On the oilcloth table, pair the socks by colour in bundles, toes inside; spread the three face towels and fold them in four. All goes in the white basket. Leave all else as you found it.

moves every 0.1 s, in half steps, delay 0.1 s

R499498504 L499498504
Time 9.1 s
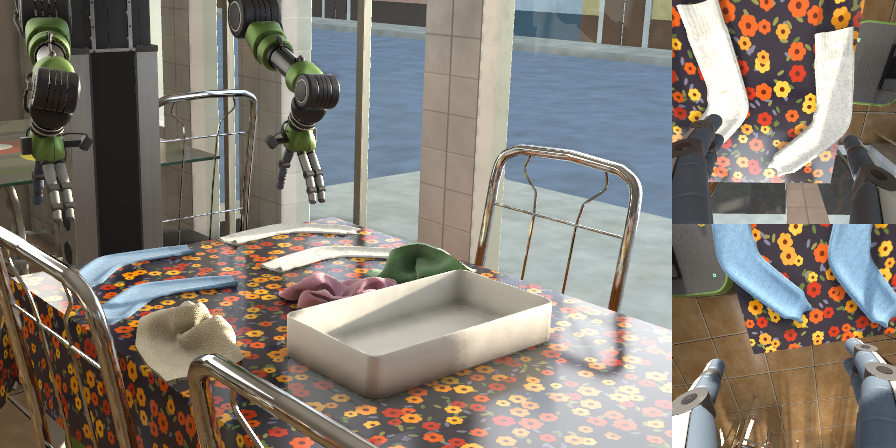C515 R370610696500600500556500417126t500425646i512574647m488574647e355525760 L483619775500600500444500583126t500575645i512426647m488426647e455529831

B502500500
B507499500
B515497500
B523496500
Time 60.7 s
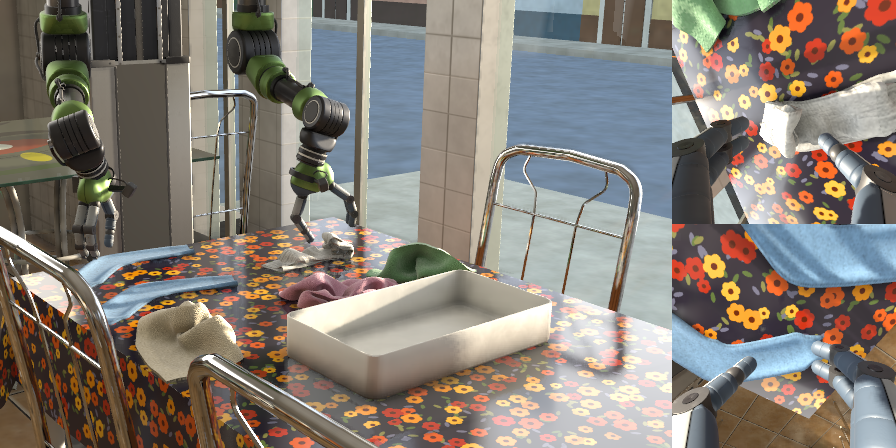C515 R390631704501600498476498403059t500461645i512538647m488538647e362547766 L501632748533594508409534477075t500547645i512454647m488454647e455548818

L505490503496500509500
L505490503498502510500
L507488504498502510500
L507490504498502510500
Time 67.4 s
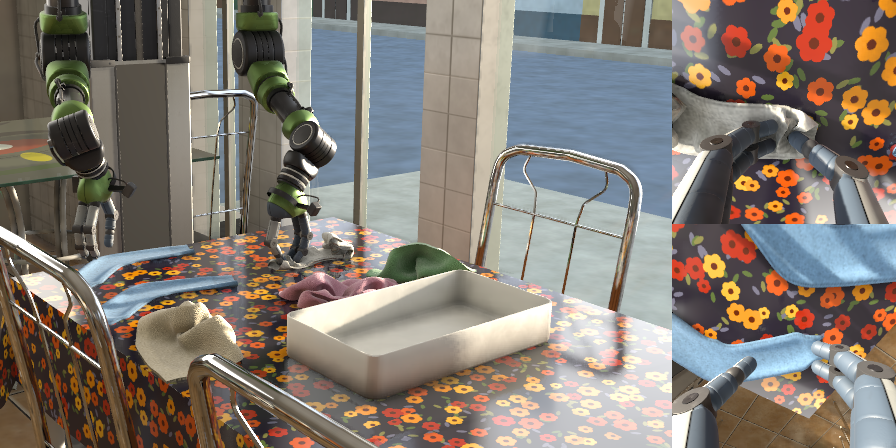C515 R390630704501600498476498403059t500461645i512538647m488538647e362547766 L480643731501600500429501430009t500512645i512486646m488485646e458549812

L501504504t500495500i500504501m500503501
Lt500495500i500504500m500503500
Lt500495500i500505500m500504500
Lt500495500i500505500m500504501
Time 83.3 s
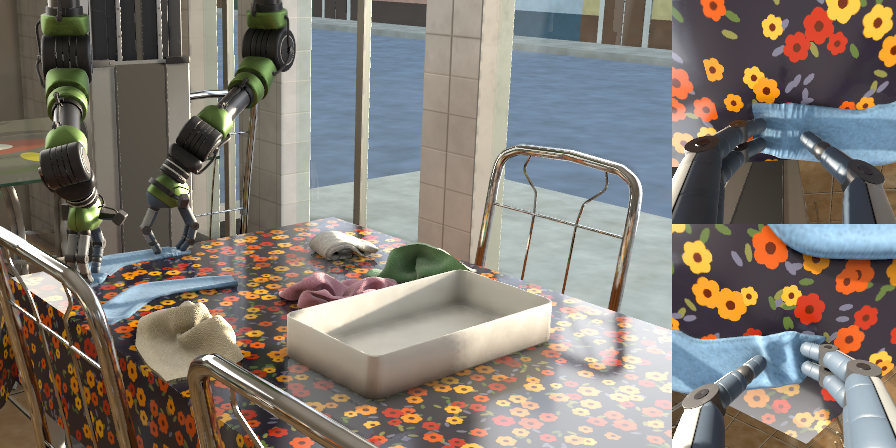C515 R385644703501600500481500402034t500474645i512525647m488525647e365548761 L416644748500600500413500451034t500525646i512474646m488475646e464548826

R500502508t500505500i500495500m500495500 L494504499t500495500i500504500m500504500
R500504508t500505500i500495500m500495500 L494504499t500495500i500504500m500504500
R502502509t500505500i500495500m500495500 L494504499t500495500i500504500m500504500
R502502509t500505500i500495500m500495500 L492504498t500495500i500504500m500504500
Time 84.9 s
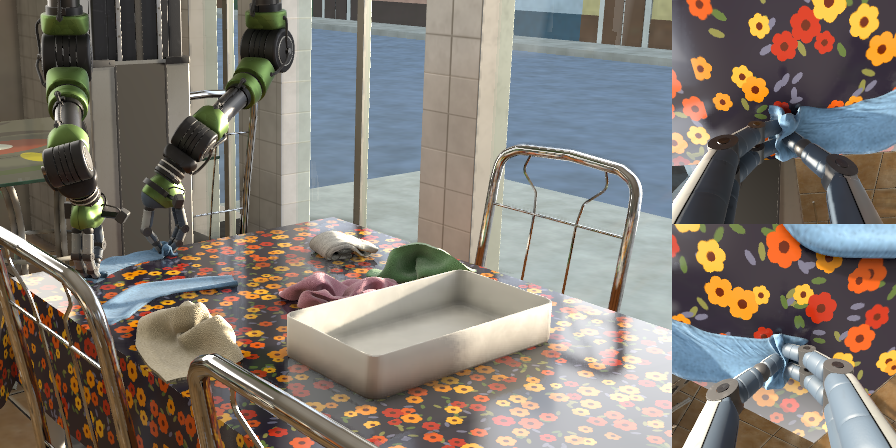C515 R386644706501600500482500402000t500490646i512506648m488506647e364548763 L414644747499600499413499451000t500507646i512490647m488490647e463548825

R500504502t500521490i500486492m500487493 Lt500500499i500507499m500507499
Rt500529484i500479488m500480489 Lm500506500
Rt500529483i500478488m500479488 Lt500499500i500506500m500501500
Lt500492496i500506497m500506497
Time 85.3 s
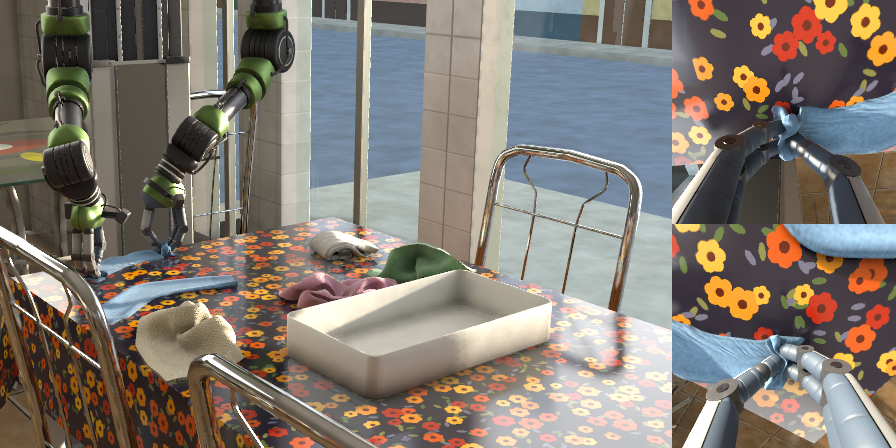C515 R386644706501600500482500402000t500491645i512504647m488504647e364548763 L414644747500600500413499451000t500510646i512494647m488495648e463548825

Lt500481491i500514493m500514493
Lt500472484i500520488m500521488
Lt500472483i500522488m500522488
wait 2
R498494498500500502500 L502496502
R499480496 L504484503500498498500
R502460490 L509464498
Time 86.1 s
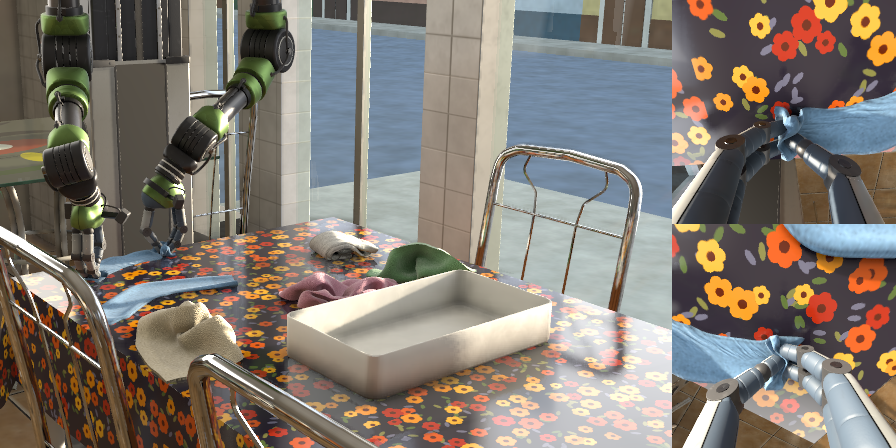C515 R386644706501600500482500402000t500491645i512504647m488504647e364548763 L414644747500600500413499451000t500508645i512495647m488496646e463548825

R506444483 L514446493
R511440470496500499500 L521442478
R517448459490502498500 L528450463502502500500
R523462448491504496500 L532462447
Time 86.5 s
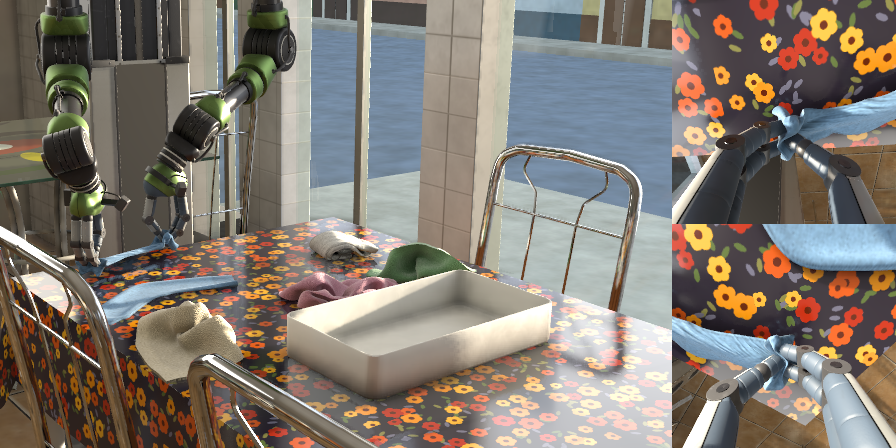C515 R387634702500600499481499402000t500491645i512504647m488504647e364548763 L417635745500600500413500451000t500508645i512495647m488496646e463547827

R526472442495506497500 L535472440500504498500
R527482438498506500500 L536480436500504498500
R529488441500506500500 L536486436500506498500
R529494441500506500500 L538492436
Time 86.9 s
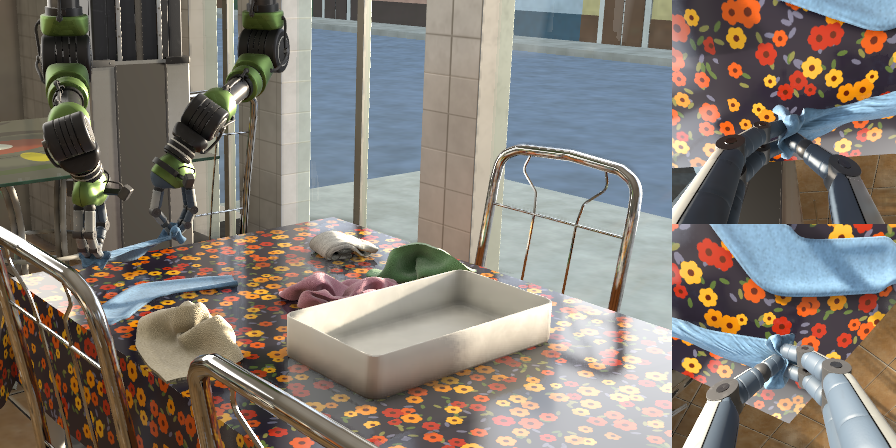C515 R391630693502600495479496402000t500491645i512504647m488504647e365548758 L422630736500600500412500452000t500508645i512495647m488496646e461548823

R531496441500508500500 L538498436500506500500
R531498441502508500500 L538500434500506500500
R531502441507508504500 L538502434500506500500
R529502439509506504500 L538502436500506500500
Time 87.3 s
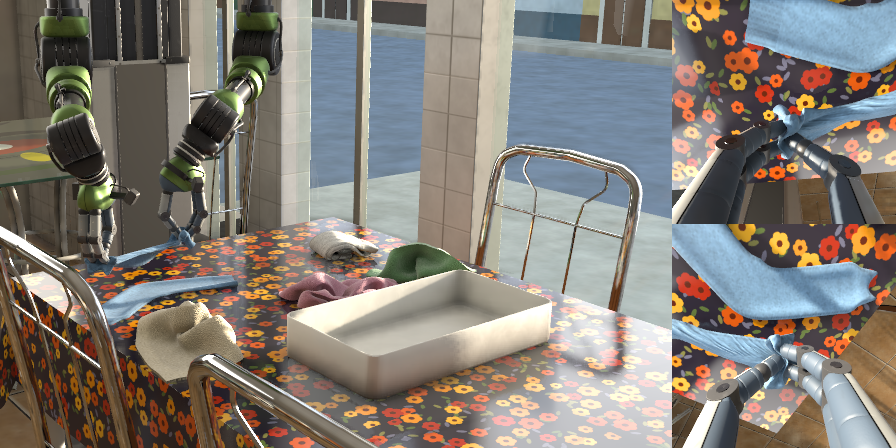C515 R397629681501600496474497404000t500491645i512504647m488504647e369548744 L429630723500600500410500456000t500508645i512495647m488496646e457548810

R529504439506506501500 L536504436498506500500
R529506441502506500500 L536506436498506500500
R528510445500506500500 L536512436498506498500
R527518450 L532518443500506498500
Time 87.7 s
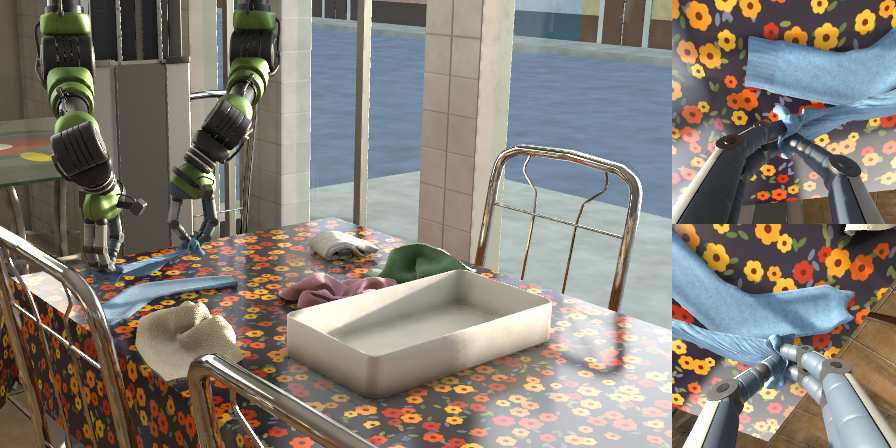C515 R401630671500600500471500404000t500491645i512504647m488504647e372547733 L435631712500600500409500459000t500508645i512495647m488496646e457548802

R524526456498504500500 L529526451
R518530465 L522528464500504500500
R513526476 L516526473
R507516487 L509518486
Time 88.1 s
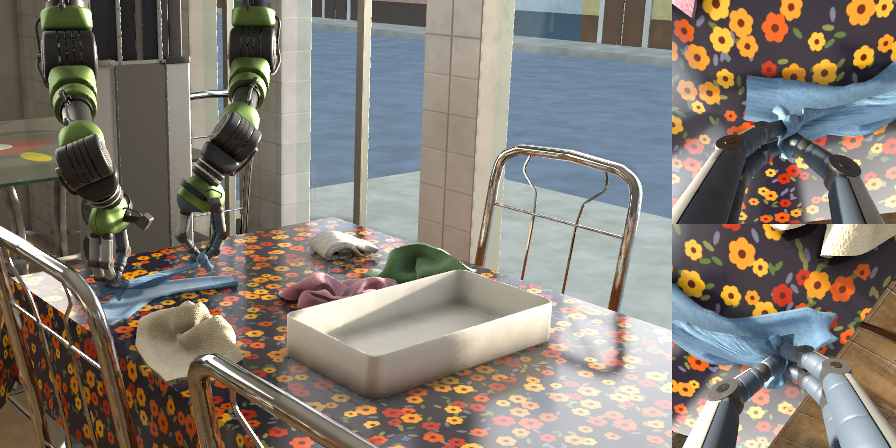C515 R406635663499600500468500405000t500491645i512504647m488504647e376543722 L440635703501600501408501461000t500508645i512495647m488496646e457545789

R503506496
hold
hold
hold
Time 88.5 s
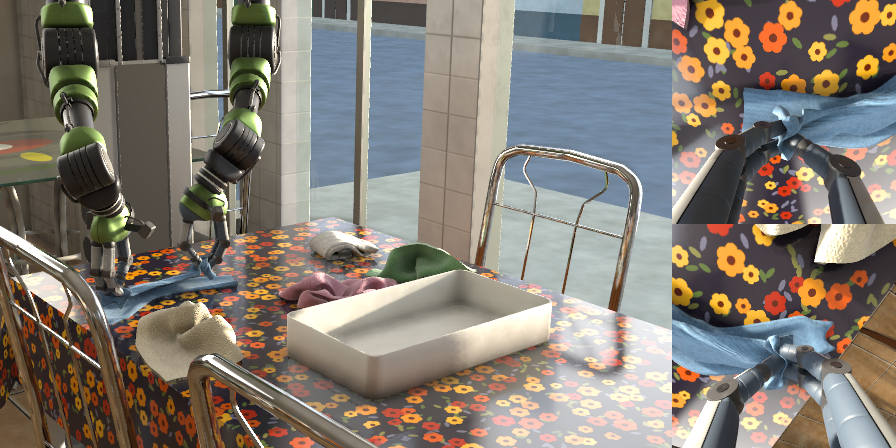C515 R407637661500600500468500405000t500491645i512504647m488504647e377542718 L441637701500600500408501462000t500508645i512495647m488496646e458544786

hold
hold
R502498502
L502498502
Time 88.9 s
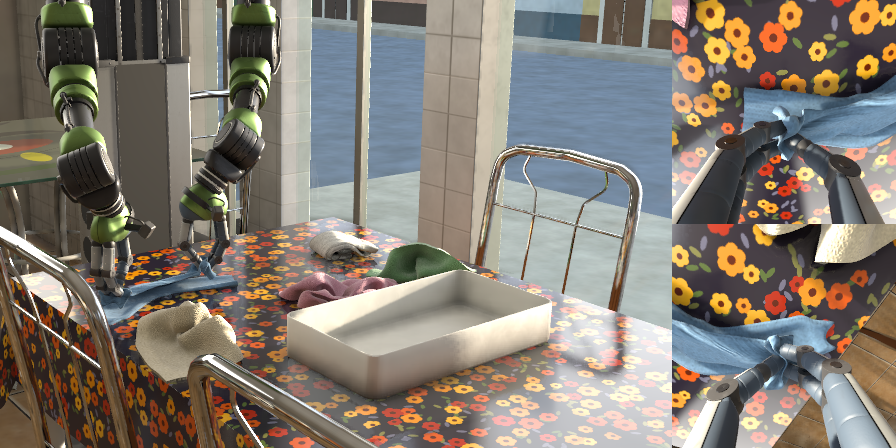C515 R407637661500600500468500405000t500491645i512504647m488504647e377542718 L441637701500600500408501462000t500508645i512495647m488496646e458544786

R501498504
hold
L502500502
hold
R500500502
R502504500 L502504500
R502512498 L503512496
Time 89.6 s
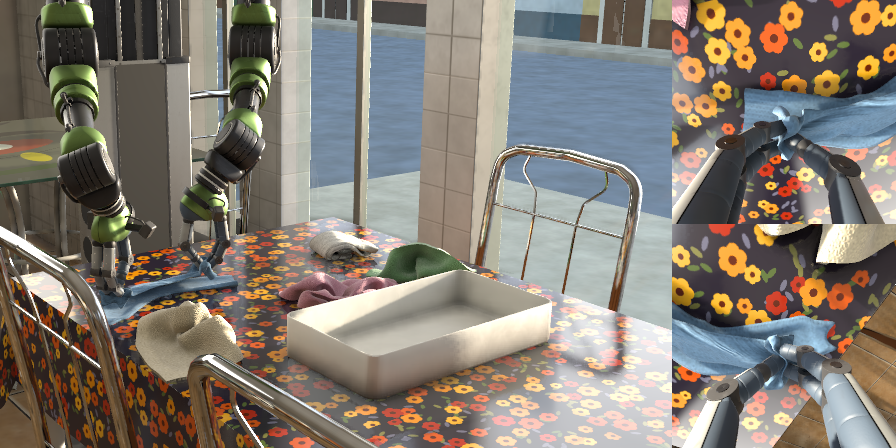C515 R407637661500600500468500405000t500491645i512504647m488504647e377542718 L442637701500600500408501462000t500508645i512495647m488496646e458544785

R505520497 L504520493
R505524495 L504524491
R505522495500502498500 L504522493500500502500
R502516498 L503514495
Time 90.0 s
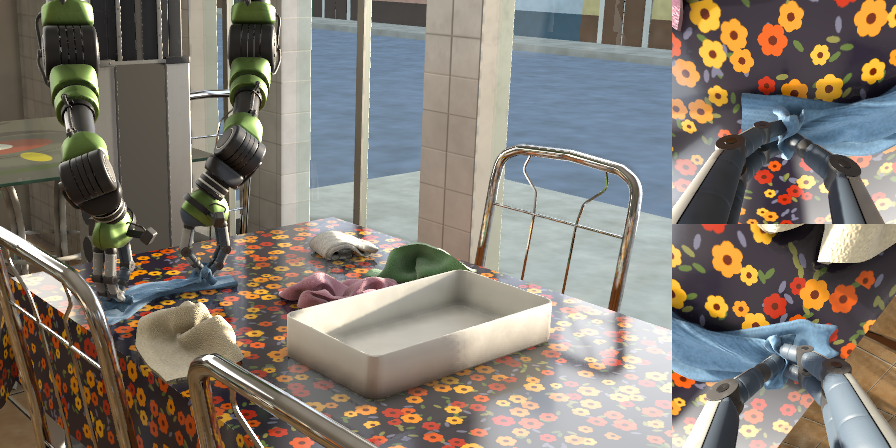C515 R408640660500600500468500405000t500491645i512504647m488504647e379540715 L442640699501600500408501462000t500508645i512495647m488496646e458543782

hold
R501500504500500500500
hold
hold
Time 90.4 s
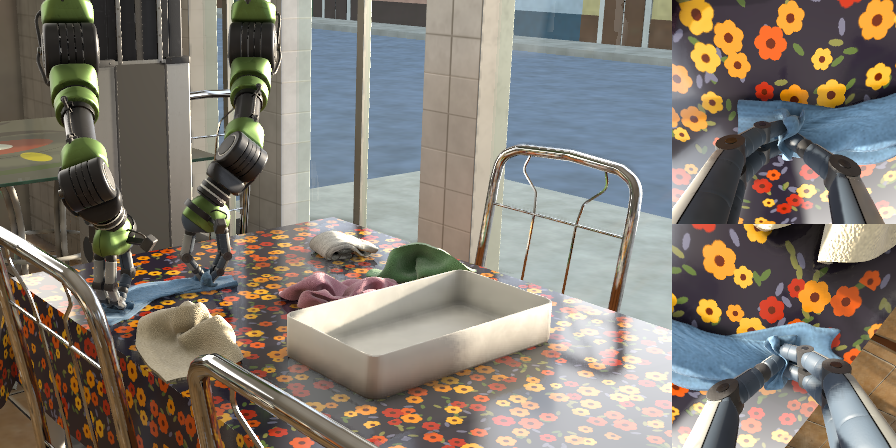C515 R408642660500600500467500405000t500491645i512504647m488504647e379539712 L443642698500600500408500462000t500508645i512495647m488496646e458542779

R500498502
hold
Rt500526485i500481489m500481489 Lt500475485i500519490m500519490
R498498500t500509494i500497496m500497496 L501500504t500491493i500504496m500503496
R498498498t500482500i500521500m500521500 L505498505t500517500i500479501m500479501
R497498493t500470501i500535500m500535500 L507498506t500529501i500467501m500468501
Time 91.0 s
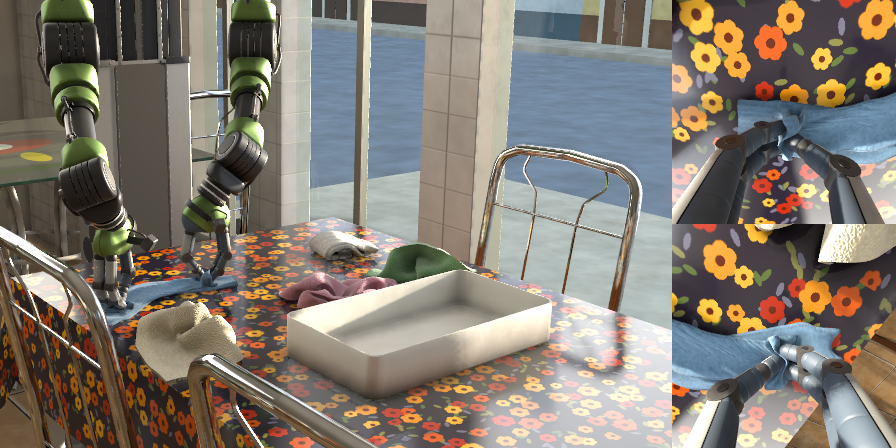C515 R408642660500600500467501405000t500491645i512505647m488505646e380539712 L443642698500600500408500462000t500509645i512495646m488496646e458542779

R499498494t500467502i500535501m500535501 L507498506t500533502i500468501m500468501
R499498494500498502500t500477500 L507500506i500479499m500478499
R497498495t500490499i500510499 L507500506t500509499m500489499
R497498495m500503500 L507498506
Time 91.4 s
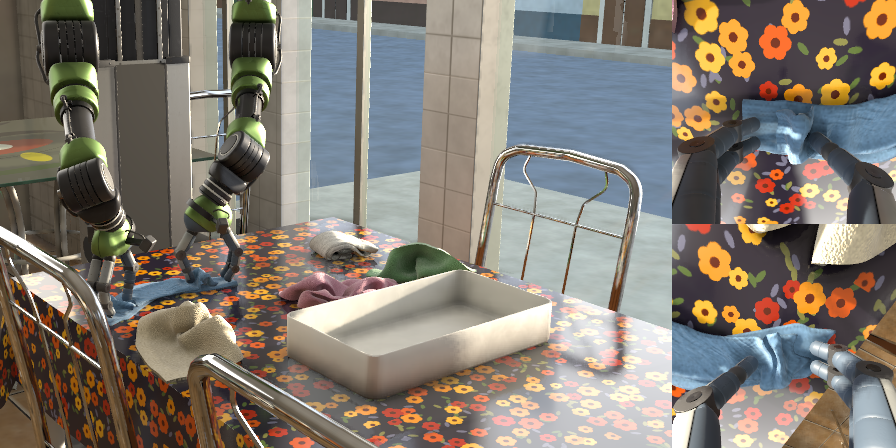C515 R408642658500600500468500405062t500460646i512539647m488539647e380538710 L444642699500600500408500462058t500539646i512464647m488464647e458542780

R497498495498500500500 L507498506i500499500m500499500
R497498495 L507498506
R497496495 L507498506
R497496495 L507498506
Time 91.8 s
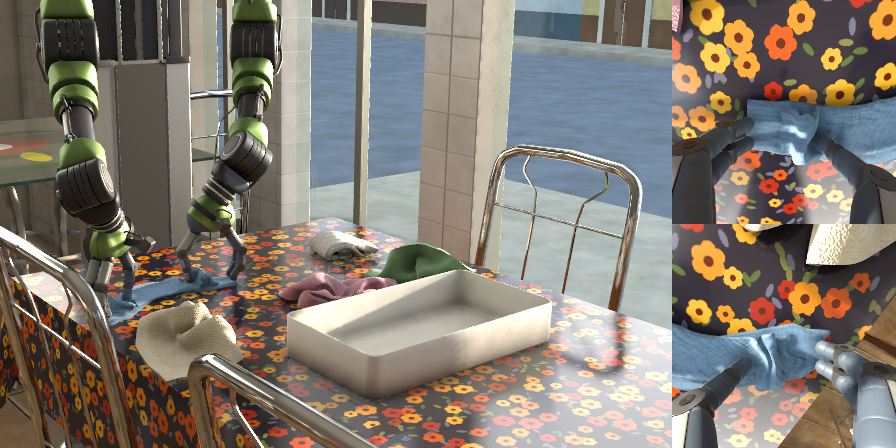C515 R407643657500600500468500405068t500457645i512542646m488542647e380537709 L445643699500600500408500462064t500541645i512460646m488460646e459543781

R499496496 L507498506
R499498496 L507498506
R499496496 L507498506
R496496497 L507498506
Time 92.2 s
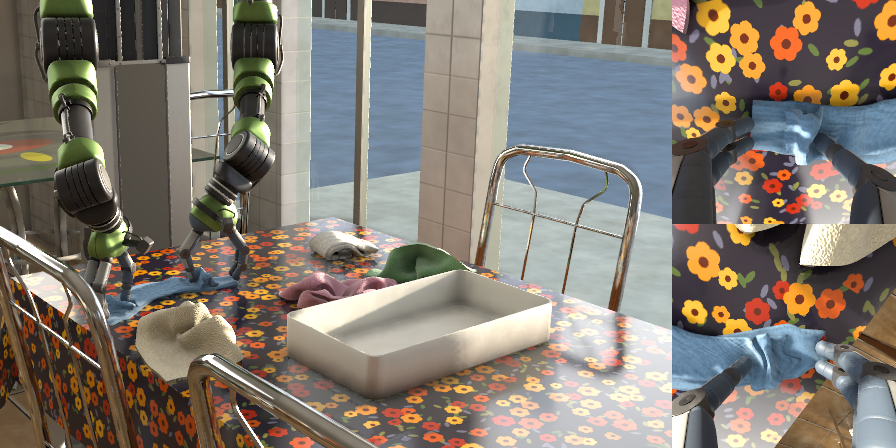C515 R407642656500600500468500405068t500457645i512542646m488542647e380536707 L446642700500600500408500462064t500541645i512460647m488460646e459543781

R496496497 L507496506
R497496495 L507496506
R499496496 L507496506
R499494496 L507496504
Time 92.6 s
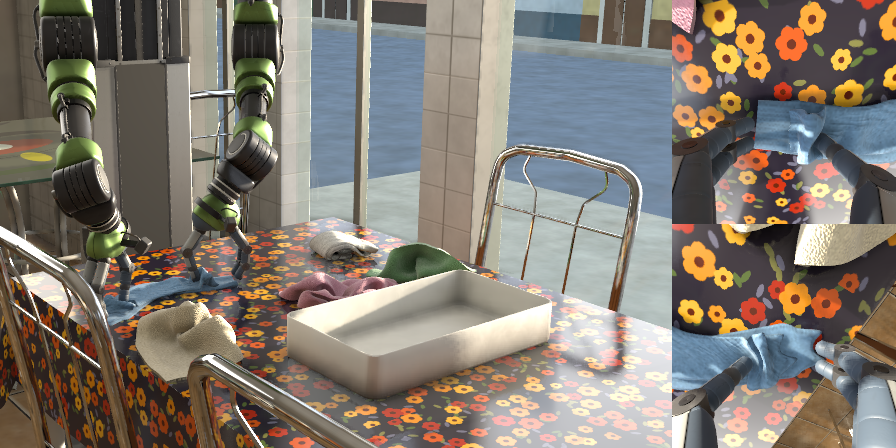C515 R406642655500600500468500405068t500457645i512542646m488542647e380536706 L447642701500600500408500462064t500541645i512460647m488460646e459543782

R498494500 L507494504
R498492500 L505492503
R500492502 L505492505
R500490502 L503492505
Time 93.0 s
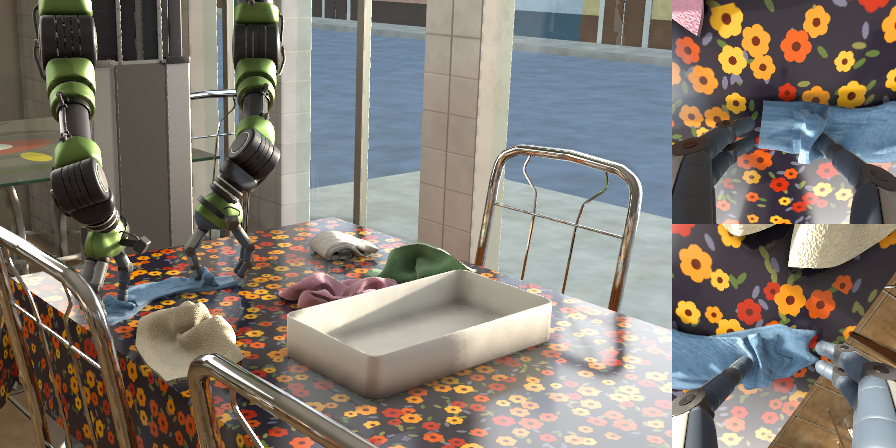C515 R406641654500600500468500405068t500457645i512542646m488542647e380535705 L448641701500600500408500462064t500541645i512460647m488460646e460543783

R500490502 L503492505
R500490502 L501492504
R500490500 L501492504
R500490500 L502490502
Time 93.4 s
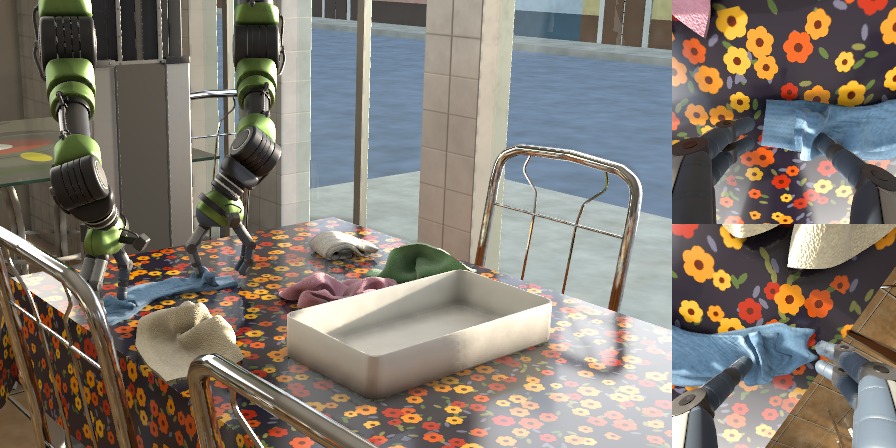C515 R406640654500600500468500405068t500457645i512542646m488542647e380536706 L449640701500600500408500462064t500541645i512460647m488460646e460544784

R500490502
L502494502
hold
hold
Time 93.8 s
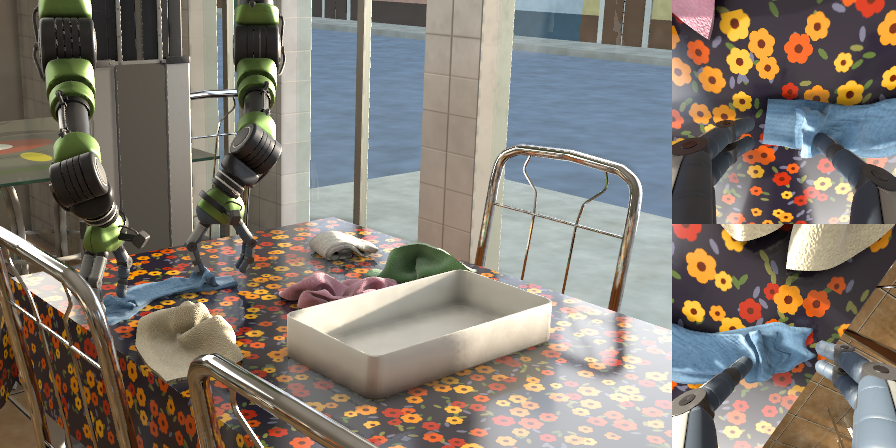C515 R406639653500600500468500405068t500457645i512542646m488542647e380537707 L449639701500600500407500462064t500541645i512460647m488460646e460544785

hold
R501498504t500498500i500502500m500502500 L502480502t500506500i500494500m500494500
R503496507 L505460505498500498500t500514500i500486500m500486500
R504496511 L521444519t500522500i500478500m500478500
R503498513 L537440536t500523500i500479500m500474500
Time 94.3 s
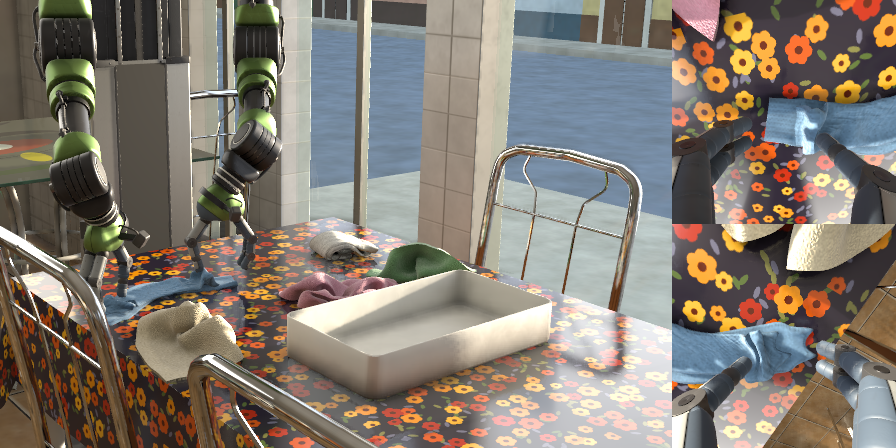C515 R406639654500600500468500405070t500456645i512543646m488543647e380537708 L449636701500600500408500462075t500547645i512455647m488455647e460545787

L558450553t500520500i500483500m500482500
R503500507 L573466562i500489500m500489500
R501502504 L582480568t500507500i500491500m500494500
R501502504 L584488569
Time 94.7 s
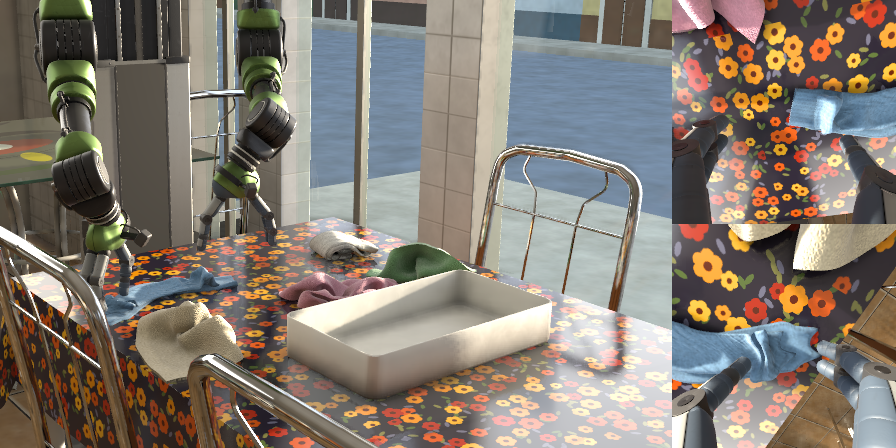C515 R406639655500600500468500405071t500455645i512544646m488543647e379538709 L458627709501600499408500462125t500573646i512431647m488430647e460547798

R502502502 L584490569t500501500
R500502502 L584494569
R500504502 L583496571
R500504502 L583498571
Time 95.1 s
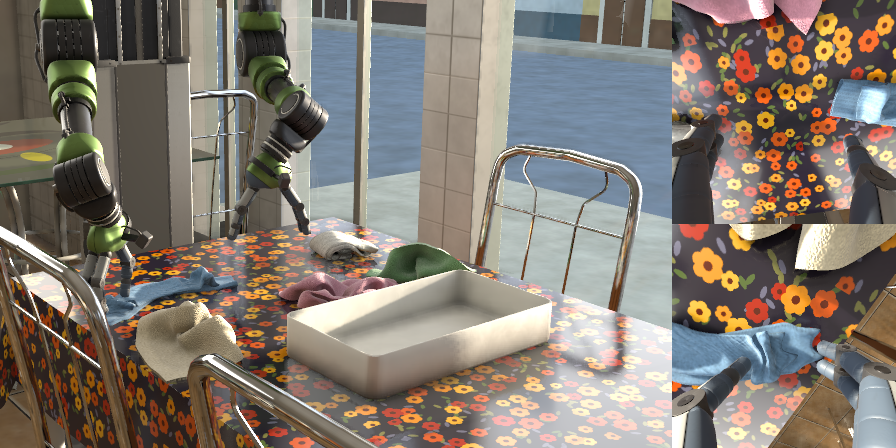C515 R406640655500600500468500405071t500455645i512544646m488544647e380537709 L473626720500600499408500462126t500575646i512426647m488426647e460548807

R499504504 L581498570
R499506504 L582498568500502500500
R499506504 L581500570
R500508502 L581502570502504498500
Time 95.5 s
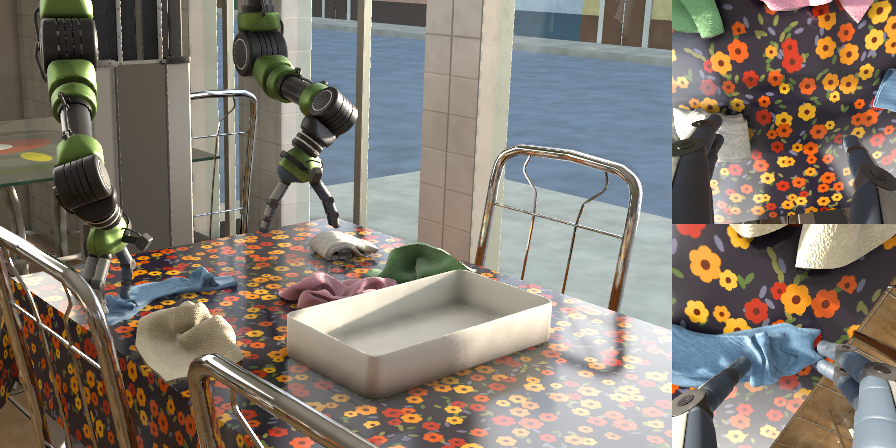C515 R406641655500600500468500405071t500455645i512544646m488544647e380537708 L487625732500600499407500462126t500575646i512426647m488426647e459548811

R500508502 L576502565502504498500
R500506502 L569502560
R500504502 L555502548500504498500
R500502502 L541502537
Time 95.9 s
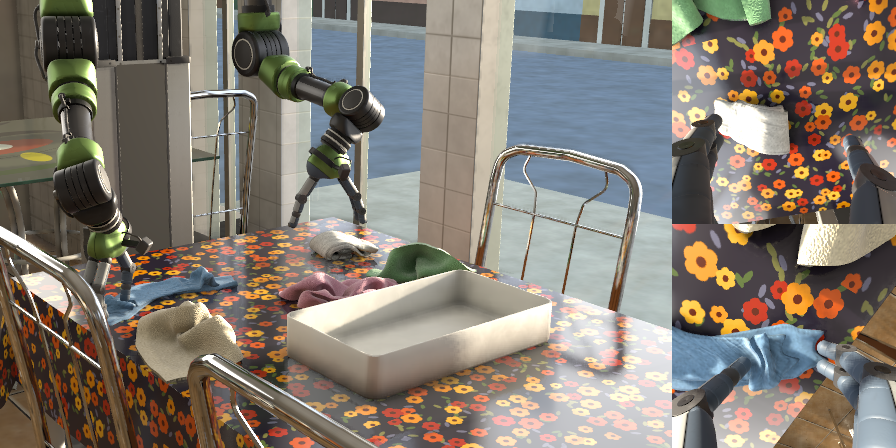C515 R406643656500600500468500405071t500455645i512544646m488544647e380536706 L501626744500600499407500464126t500575646i512426647m488426647e460548812

L524500523
R500500502
hold
hold
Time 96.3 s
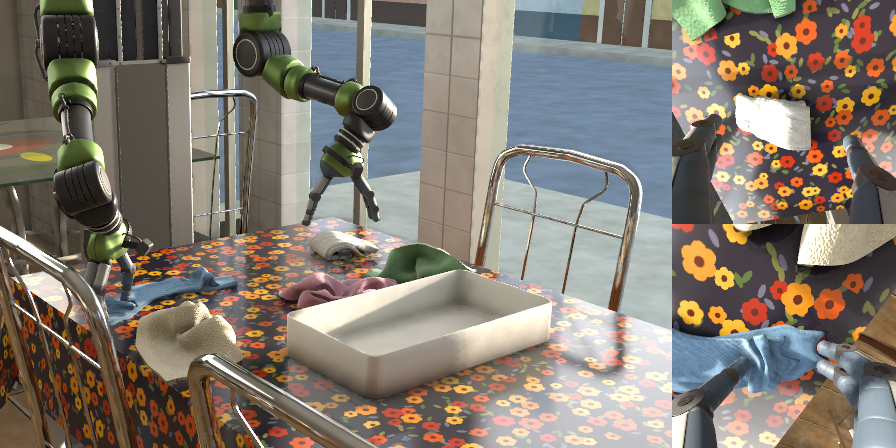C515 R406643656500600500468500405071t500455645i512544646m488544647e381535705 L507626749501600499406500466126t500575646i512426647m488426647e461548811

hold
hold
R498500502
L500500502
R500502502
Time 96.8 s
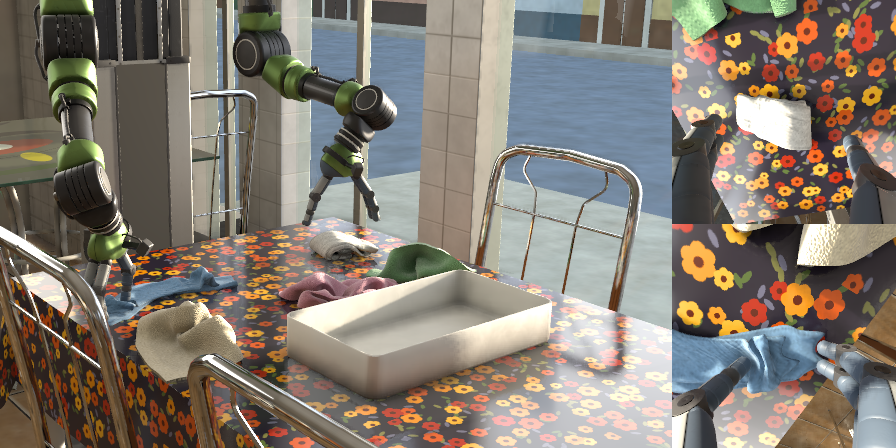C515 R407643655500600500468500405072t500455645i512544646m488544647e381535705 L507626749501600500406501465126t500575646i512426647m488426647e461548811

hold
R500502502
R500502502
hold
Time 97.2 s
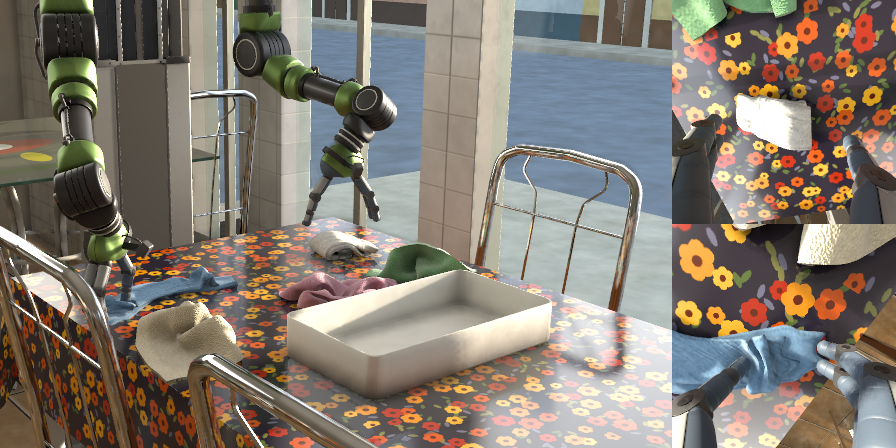C515 R407644655500600500468500405072t500455645i512544646m488544647e381534704 L507626749501600500406501465126t500575646i512426647m488426647e461548811

hold
R500502502500502500500
hold
Rt500500501
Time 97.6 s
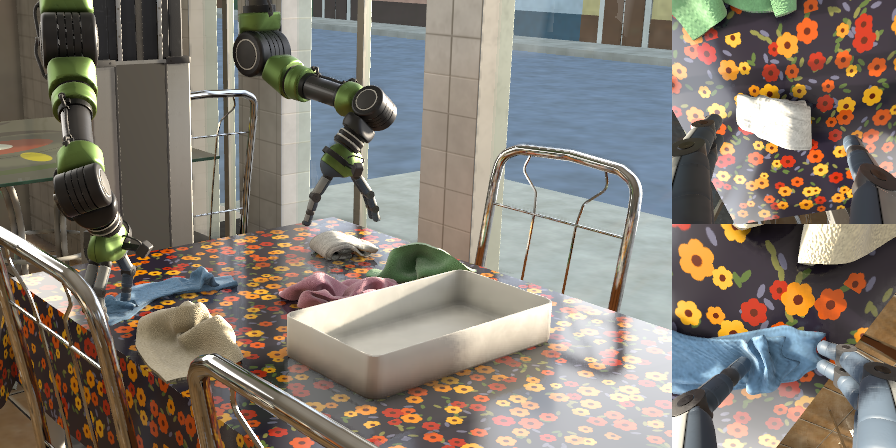C515 R406644655500600500468500405072t500455645i512544646m488544647e381534703 L507626749501600499406501465126t500575646i512426647m488426647e461548811

hold
Rt500505501i500496501m500496500
R499502506t500505500i500495500m500495500
R500502508i500495500m500495500
R500502510t500505500i500495500m500495500
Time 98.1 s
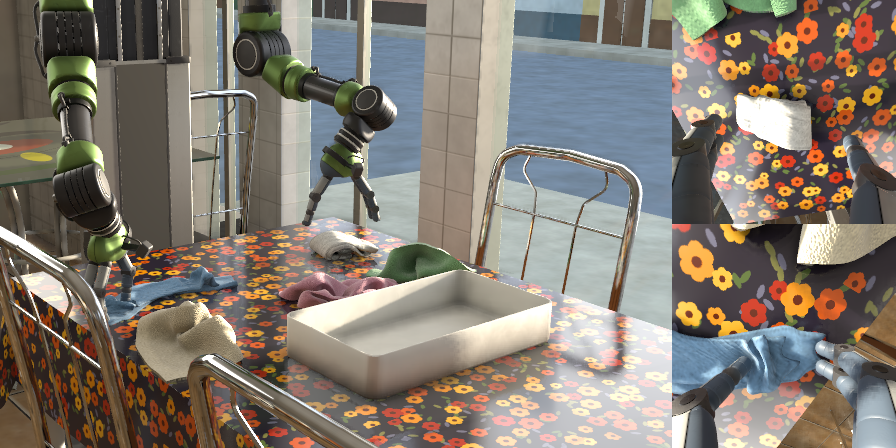C515 R407644655500600501468501405068t500456646i512541647m488541647e381534703 L507626749501600499406501465126t500575646i512426647m488426647e461548811

R502502511t500505500i500495500m500495500
Rt500505500i500495500m500495500
R502502511t500505500i500495500m500495500
R500502510t500505500i500495500m500495500
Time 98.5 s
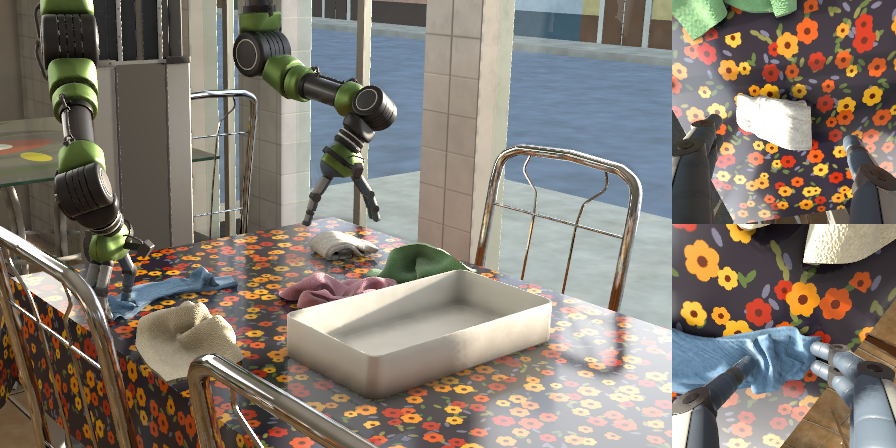C515 R407644657500600501467501405058t500461645i512536647m488536647e381535705 L507626749501600499406501465126t500575646i512426647m488426647e461548811

R502502511t500505500i500495500m500495500
R502502511t500505500i500495500m500495500
R502502511t500505500i500495500m500495500
R500502510t500505500i500495500m500495500
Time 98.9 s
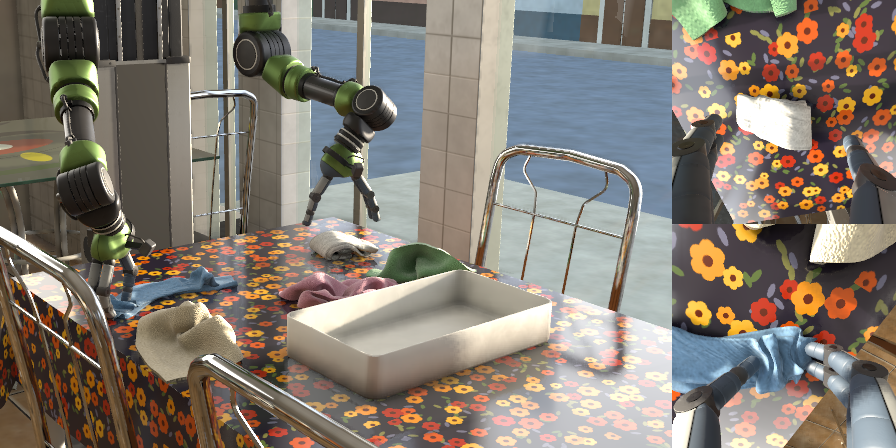C515 R407644658500600501467501405048t500466645i512531647m488531647e381536707 L507626749501600500406501465126t500575646i512426647m488426647e461548811

R500502510t500505500i500495500m500495500
R502502511t500505500i500495500m500495500
R502502511i500495500m500495500
R502502509t500504500i500495500m500495500
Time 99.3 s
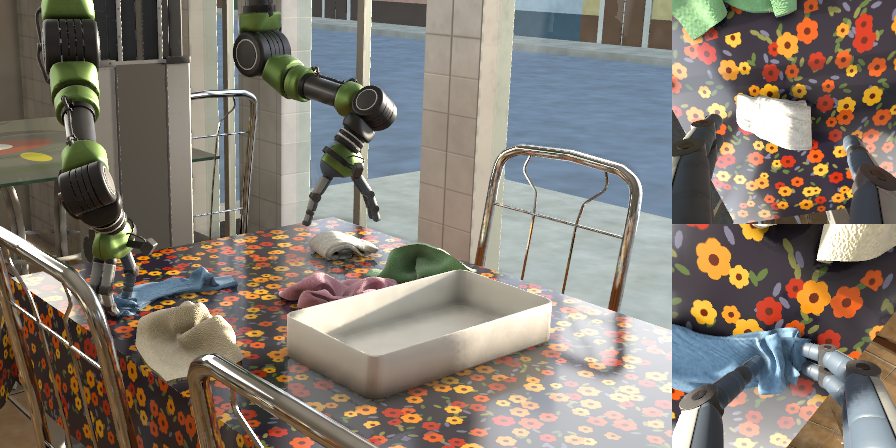C515 R408644659500600501467501405037t500471645i512525647m488525647e380537709 L507626749501600499406501465126t500575646i512426647m488426647e461548811

R500502510t500504500i500495500m500495500
R500502510t500504501i500495500m500494500
R500502510t500504501i500495500m500494500
Rt500504501i500495500m500494500
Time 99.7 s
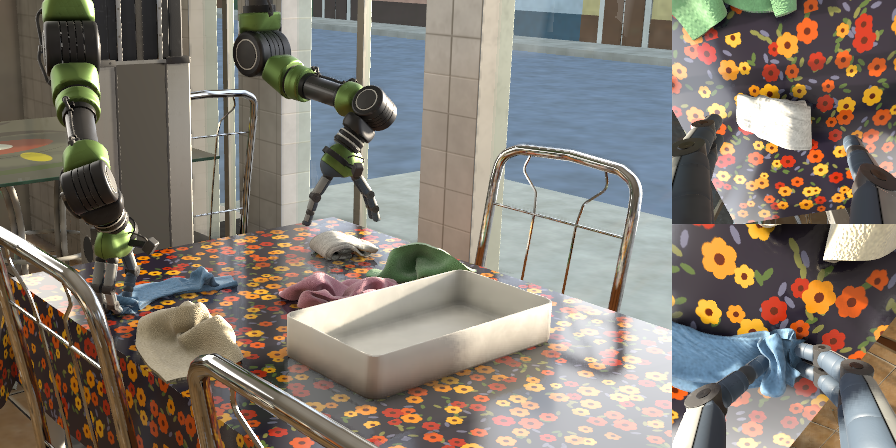C515 R408644661500600500467500405027t500476645i512519647m488520647e380538711 L507626749501600499406501465126t500575646i512426647m488426647e461548811

Rt500505500i500495500m500494500
Rt500505500i500495500m500494500
Rt500506500i500495500m500494500
Rt500505500i500494500m500494500
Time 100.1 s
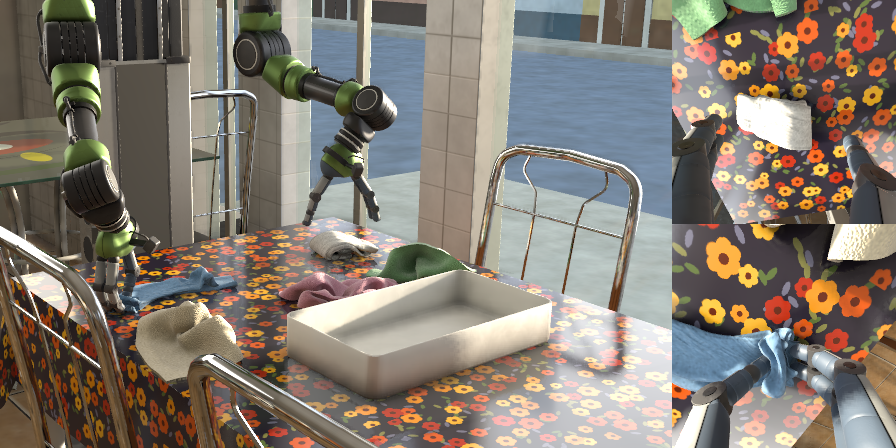C515 R408644661500600501467501405016t500480646i512514647m488513647e380539712 L507626749501600499406501465126t500575646i512426647m488426647e461548811

Rt500505500i500494500m500494500
R500502502t500501500i500494500m500493500
Ri500493499m500493499
Ri500493499m500492499
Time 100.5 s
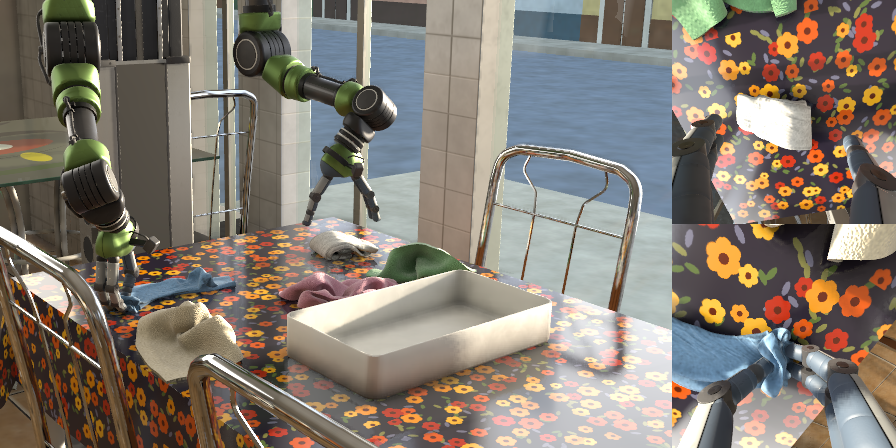C515 R408644661500600501467500405008t500483646i512509648m488508648e380539712 L507626749501600499406501465126t500575646i512426647m488426647e461548811

Ri500492499
Rt500506498i500494497m500494497
Rt500517493i500487493m500486492
Rt500526487i500480489m500479488
Rt500529485i500478488m500477487
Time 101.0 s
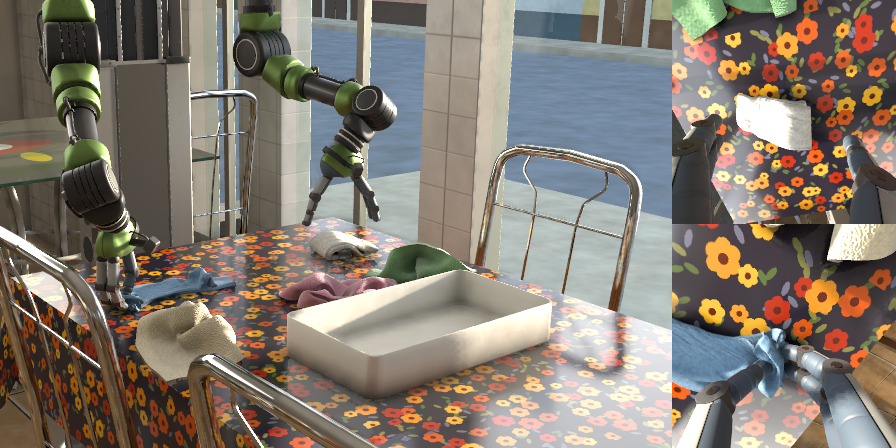C515 R409644661500600500467500405004t500483645i512505647m488504647e380539712 L507626749501600499406501465126t500575646i512426647m488426647e461548811

hold
Rt500506498i500493497m500492496
Rt500516493i500486493m500485492
Rt500525487i500479488m500477487
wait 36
R498502502
hold
hold
hold
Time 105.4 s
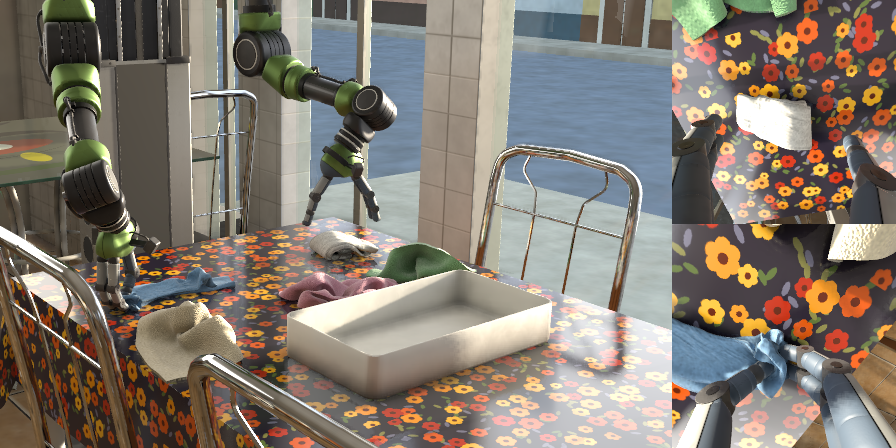C515 R409644661500600500467500405002t500485644i512504647m488503647e380539712 L507626749501600499406501465126t500575646i512426647m488426647e461548811

R500494502498500500500
R499486504496500501500
R500474508491500502500
R501464513489502504500
R505460517487504505500
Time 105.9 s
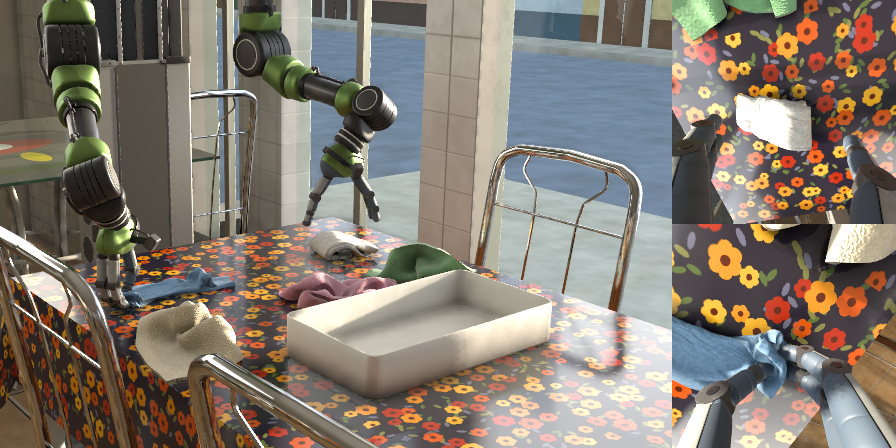C515 R409642661499600498467498405002t500485644i512504647m488503647e379541716 L507626749501600500406501465126t500575646i512426647m488426647e461548811

R506460522485506505500
R509464526485508505500
R508466528485510505500
R511470533484512507500
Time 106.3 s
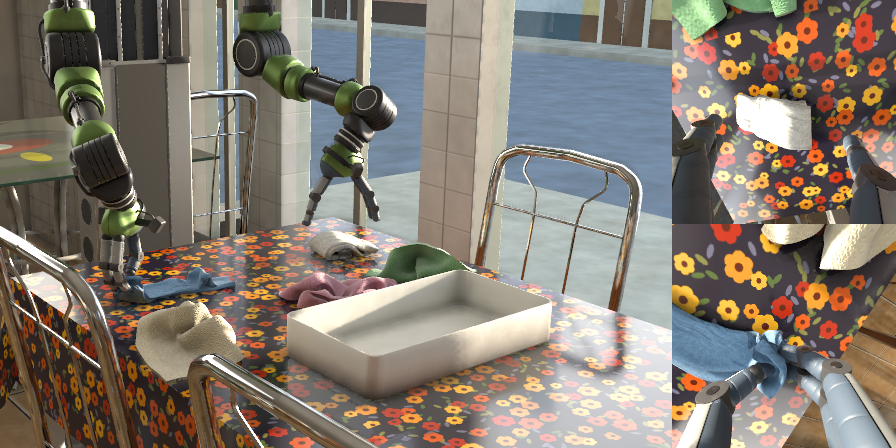C515 R410635665496599490465489407002t500485644i512504647m488504647e376545728 L507626749501600500406501465126t500575646i512426647m488426647e461548811

R511474535482512508500
R512484539480512508500t500524488
R512492541480512508500
R514500542480514510500
